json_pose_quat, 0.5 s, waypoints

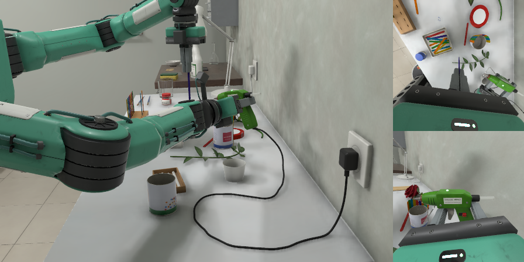R 735 241 181, 68 73 -3, 69 -62 37, 55. L 581 371 266, 0 0 -100, 90 -44 0, 1. Base. Camera 636 -801 438, -3 95 -30, 100 2 -4
{"right": {"position": [0.735, 0.241, 0.181], "rotation": [0.155, -0.593, -0.405, -0.679], "gripper": 0.055}, "left": {"position": [0.581, 0.371, 0.266], "rotation": [0.002, -0.850, -0.528, 0.000], "gripper": 0.001}, "base": [0.000, 0.000, 0.000]}

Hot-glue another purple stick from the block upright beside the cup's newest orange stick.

{"right": {"rotation": [0.155, -0.592, -0.404, -0.680]}, "left": {"position": [0.652, 0.293, 0.265], "rotation": [-0.002, -0.879, -0.477, 0.000], "gripper": 0.000}}
